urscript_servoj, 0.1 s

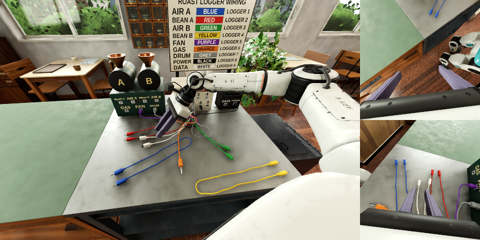R joints 94 53 -102 93 -59 54 -50, 526 -149 913, 13 60 -79, 98 -21 0, 31. L joints 94 97 -68 121 -70 98 -22, 327 393 1021, 16 -20 -97, -77 -64 0, 128. Torso joints 323. Base. Head -29 40. Camera 144 -41 1302, 67 -37 -64, -49 -87 0
servoj([1.6480, 0.9268, -1.7761, 1.6220, -1.0338, 0.9420, -0.8686]) # right
rq_move(194) # right
servoj([1.6396, 1.6963, -1.1901, 2.1173, -1.2264, 1.7141, -0.3838]) # left
rq_move(0) # left
set_torso([0.323])
set_base([0.000, 0.000, 0.0000])
set_head([-0.5065, 0.6998])

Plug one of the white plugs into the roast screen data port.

servoj([1.6315, 0.8579, -1.7921, 1.5988, -1.0367, 0.9058, -0.8656]) # right
rq_move(204) # right
servoj([1.6334, 1.7030, -1.1986, 2.1228, -1.2319, 1.7008, -0.3889]) # left
set_torso([0.327])
